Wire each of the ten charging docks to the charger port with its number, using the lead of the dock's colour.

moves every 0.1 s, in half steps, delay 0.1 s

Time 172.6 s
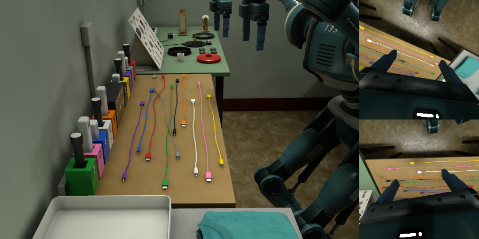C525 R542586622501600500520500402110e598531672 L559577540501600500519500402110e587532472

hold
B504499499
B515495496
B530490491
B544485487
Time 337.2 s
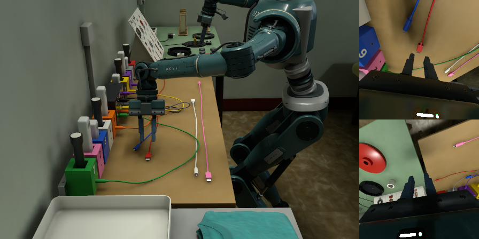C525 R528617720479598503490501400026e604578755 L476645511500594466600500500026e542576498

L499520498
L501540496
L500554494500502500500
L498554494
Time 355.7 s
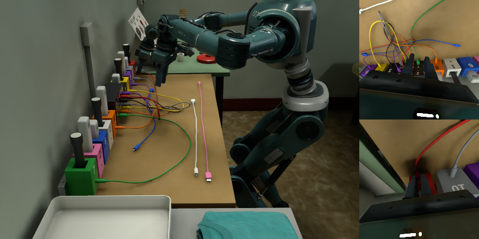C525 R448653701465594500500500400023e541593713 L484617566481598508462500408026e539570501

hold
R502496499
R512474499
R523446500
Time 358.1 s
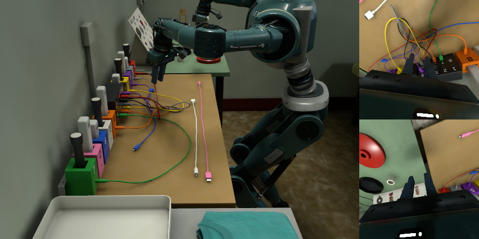C525 R522618725479598502490500400026e601577755 L478626596483597517431500428026e519567519

L482526598505536503500
L482526598505536503500
L482528598505536503500
R500500500 L482528598505536503500
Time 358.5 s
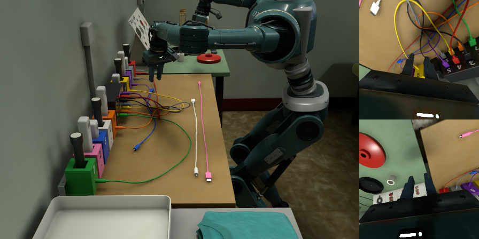C525 R522618725479598502490500400026e600577754 L475631615486596523416501446026e510570535

L482528596503536503500
L482530596505536503500e473520586
L484530595505536503500
L483532593505536503500
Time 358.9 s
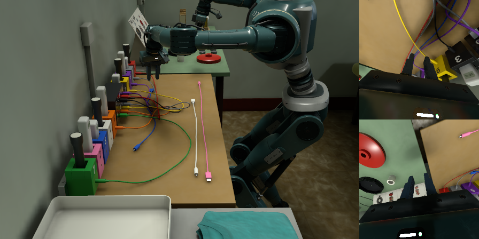C525 R522618725479598502490500400026e600577755 L470638638492595529404500473026e504574553

L484530587504534501500
L487530576504534501500
L489524561504528501500
L493520543504520501500
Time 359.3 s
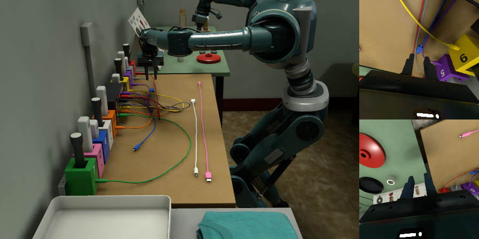C525 R522618725479598502490500400026e600577755 L468644654500594533400501497026e503582570

L495510522502510501500
L498504507
hold
hold
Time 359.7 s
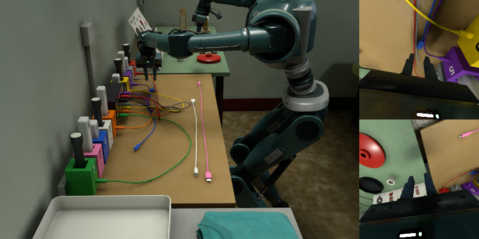C525 R522618725479598502490500400026e600577754 L467645657501594534400500501026e503583573

L496516516500502500474
L492534531
L490548540500502500500
L491552536500502500500
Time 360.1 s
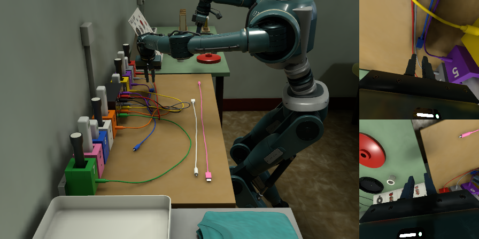C525 R522618725479598502490500400026e600577755 L466651662501594534400500503007e504587581

L494546522500502500500
L497536511e509514525
L497518505
hold
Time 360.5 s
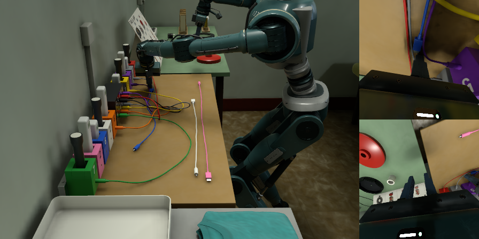C525 R522618725479598502490500400026e600577755 L465659665501594534400500504000e507591587

L500502500
hold
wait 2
L500502500500500500522
hold
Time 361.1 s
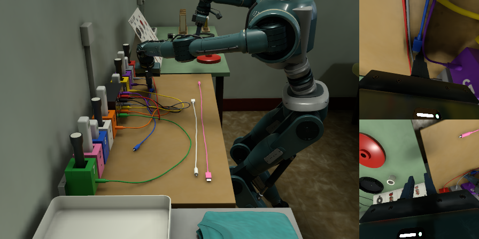C525 R522618725479598502490500400026e600577755 L465659665501594534400500504000e507591587

hold
hold
L498502499
hold
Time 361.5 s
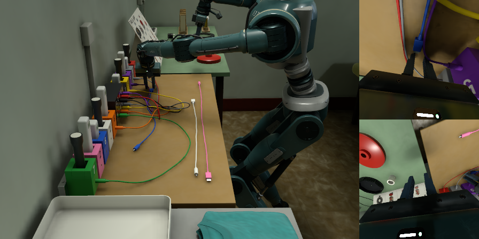C525 R522618725479598502490500400026e601577755 L465659666501594534400500504022e507591587

L502502499
L506502498
L512500491
L515500479
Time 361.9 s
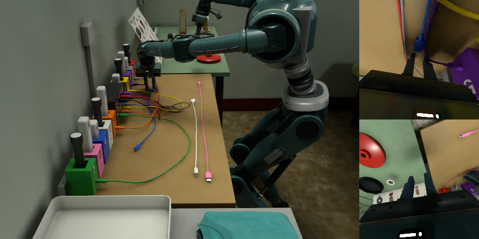C525 R522618725479598502490500400026e600577755 L466659665501594534400500504022e506591585

L511500470
L503500466
L499500465
L499500465
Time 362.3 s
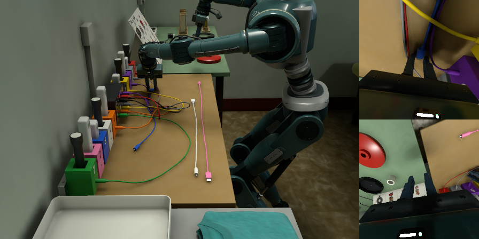C525 R522618725479598502490500400026e601577755 L467659658501594534400500504022e504590577

L499502473
L498504486
hold
hold
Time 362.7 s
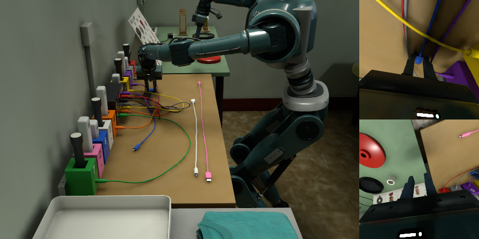C525 R522618725479598502490500400026e601577755 L467659655501594535400500504022e504590573

L499504498498500501478
hold
hold
hold
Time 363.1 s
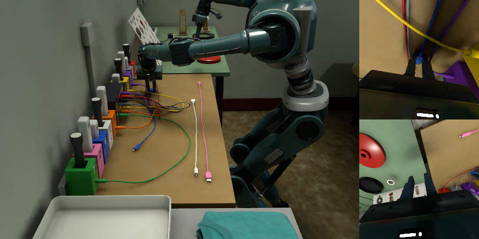C525 R522618725479598502490500400026e600577755 L468659655501594534400500504016e504590573

L498492499
L499466498
L501432498500496500500e493460487
L503406495500488500500e492444479
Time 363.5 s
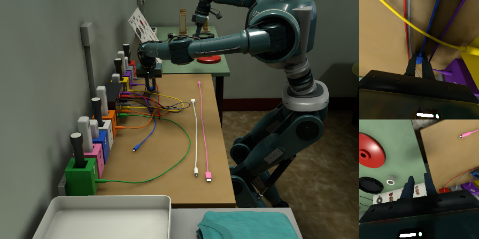C525 R522618725479598502490500400026e600577754 L467652655501594534400500503016e503586571

L503396487500478500500e494434469
L505392478502468499500
L507396465499464498500
L512402451499462498500
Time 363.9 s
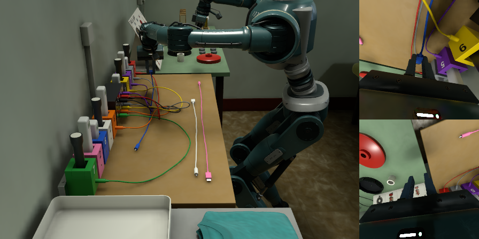C525 R522618725479598502490500400026e600577755 L468630650494594534402500482016e503573563

L514416434500462500500
L511434416500460500500e518452419
L507452403499460498500e525462413
L505468393499462498500e530476409
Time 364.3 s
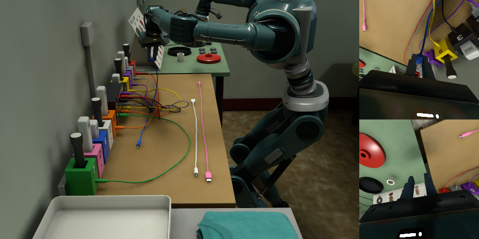C525 R522618725479598502490500400026e600577755 L471614630483594530413500451016e506563546

L502482390499462498500e536488408
L500490388500462500500
L499498386498462501500
L497504385498460499500
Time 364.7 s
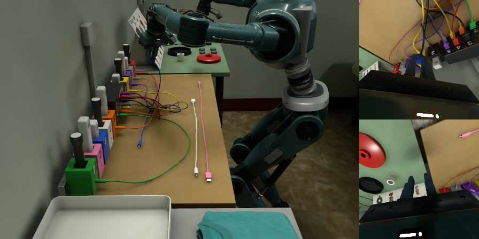C525 R522618725479598502490500400026e601577755 L471612607475594524430500429016e515562527

L493508386499460498500
L489516389500462500500e551512433
L484528393500462500500e549512442
L480540400500462500500
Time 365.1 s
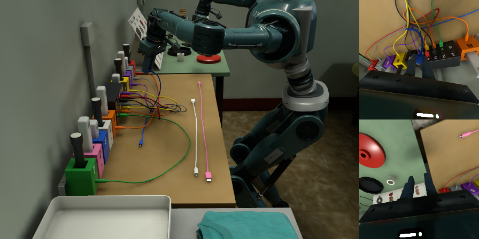C525 R522618725479598502490500400026e601577755 L469616586470594518450500414016e525565513

L472556410500462500500
L465572422498462501500
L460586444500460500500
L458594468500460500500
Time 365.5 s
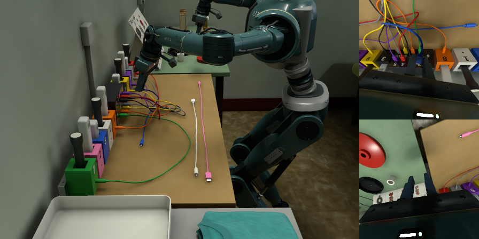C525 R522618725479598502490500400026e601577755 L462630570467594509476500403016e529571508

R500500500 L459594486500464500500
L464586495500470500500e466516534
L470572497500478500500e469516531
L477552500
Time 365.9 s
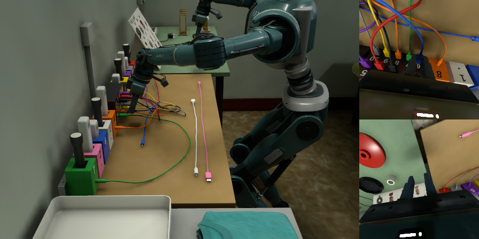C525 R522618725479598502490500400026e600577755 L454648567466594501498500400016e522575514

L486534502500496500500
L494514502
hold
hold
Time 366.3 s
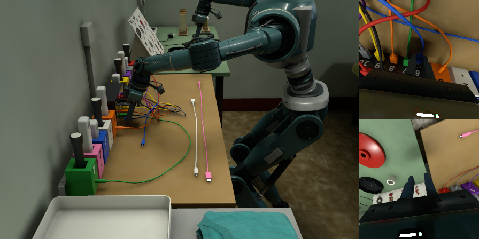C525 R522618725479598502490500400026e601576755 L453653568466594500500500400016e521577516

hold
L495500495
L489502490
L486502493
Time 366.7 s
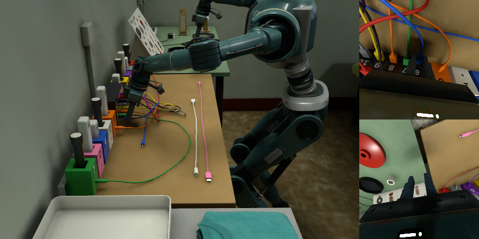C525 R522618725479598502490500400026e601576755 L451653566466594500500500400016e521577516

L485500498
L486498502
L485500500
L485500500
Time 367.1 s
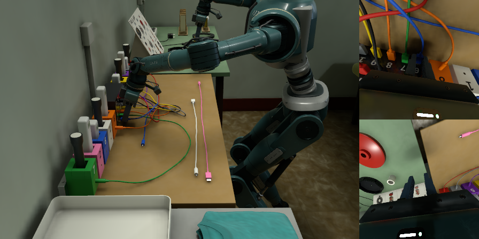C525 R522618725479598502490500400026e601576755 L449653566467594500500500400016e520577518

L482500501
L484500500
hold
hold
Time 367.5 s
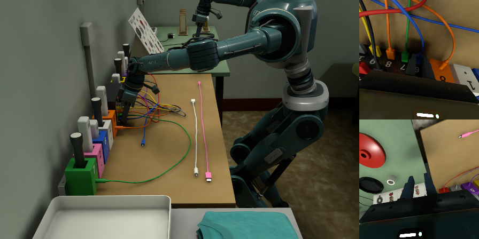C525 R522617725479598502490500400026e601576755 L448653566468595500500500400016e519577519

L477500500
L471500501
L473500501
hold
hold
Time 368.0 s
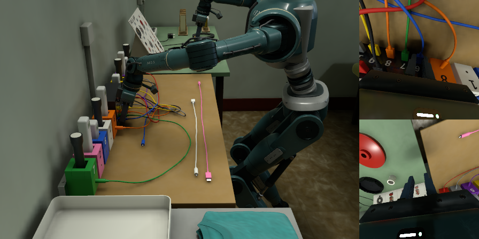C525 R522617725479598502490500400026e601576755 L447653566468595500500500400016e518578520

L488500501
L496500501
L501500502
L502500501
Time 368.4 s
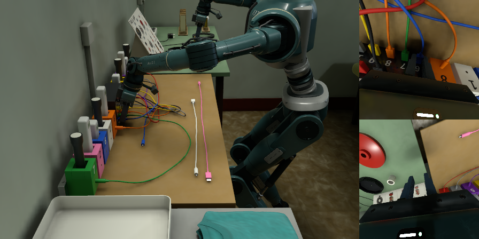C525 R522618725479598502490500400026e601576755 L447653566466594500500500400016e519578519

L502500501
hold
hold
L502500501500500500510
hold
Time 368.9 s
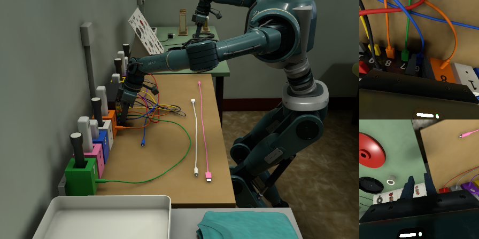C525 R522618725479598502490500400026e601576755 L447653566466594500500500400018e519578518

hold
hold
L506486500
L516464500
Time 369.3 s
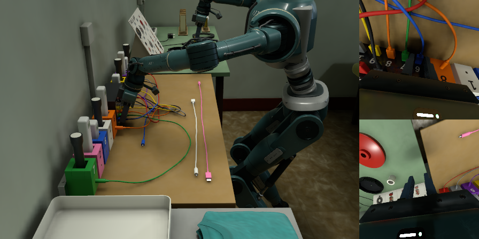C525 R522618725479598502490500400026e601576755 L448652566466594500500500400026e519577518

L523448500
L524448498500498500500e518476481
L522454498500490500500e511474489
L522456496500478500500e507480494
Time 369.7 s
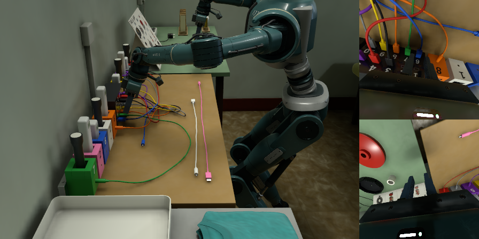C525 R522618725479598502490500400026e601577755 L453640566466594498505500400026e523573514

L522456496500468500500
L522458496500462500500
L523462494499458498500
L527462491499458498500
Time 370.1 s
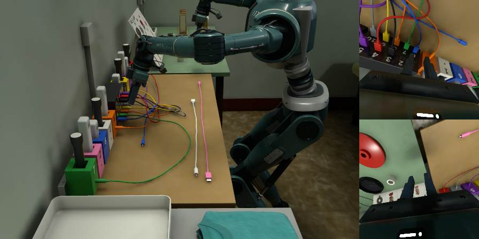C525 R522618725479598502490500400026e600577755 L457632565467594490529500404026e523570514

L528468482500460500500
L530482471500460500500
L527494462500460500500
L522504457500460500500
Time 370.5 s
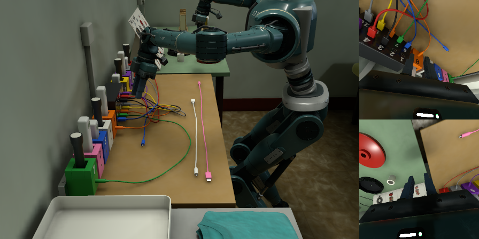C525 R522618725479598502490500400026e600577755 L463628560471594481556500417026e525569512

L514510453500460500500
L508514452499458498500
L504516453500458500500e507500494
L505518455500460500500
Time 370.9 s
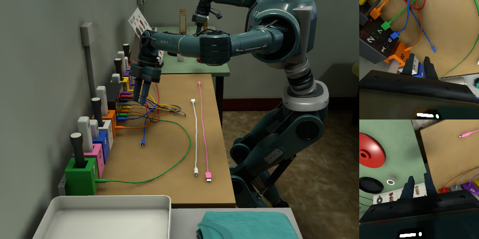C525 R522618725479598502490500400026e601577755 L466631550479594473578500438026e528570509

L505520455500460500500
L505524457500460500500
L506528459500460500500
L506528461500460500500
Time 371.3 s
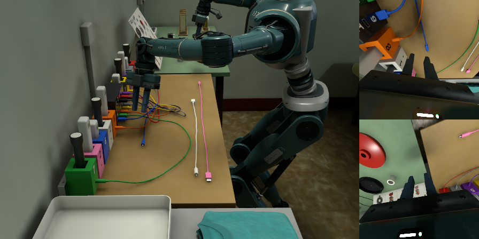C525 R522618725479598502490500400026e600577755 L467635541487594468593500463026e529572508

L509532464500460500500
L510532466500460500500
L508534467500464500500
L507532471500472500500
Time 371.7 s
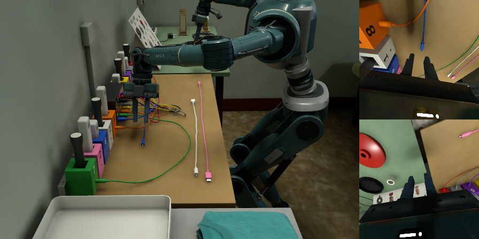C525 R522618725479598502490500400026e600577755 L469642533497594466600500491026e529574508

L506524478500482500500
L503512489
hold
hold
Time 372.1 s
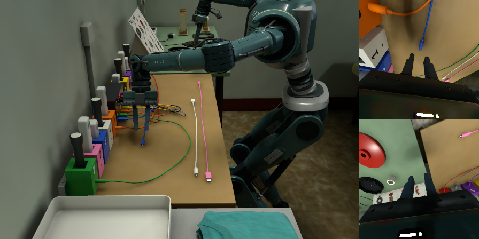C525 R522618725479598502490500400026e600577755 L469645530500594466600500499026e529575508

hold
L501518504500498500494e493500506
L502540506500496500500e490504509
L502554506502496499500e487510512
L501556504500496500500
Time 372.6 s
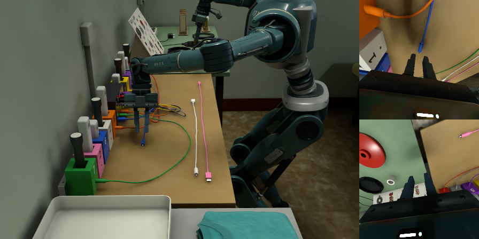C525 R522618725479598502490500400026e601577755 L470651531500594466600500501020e528576509

L501544504500496500500
L501532502
L500516500
hold
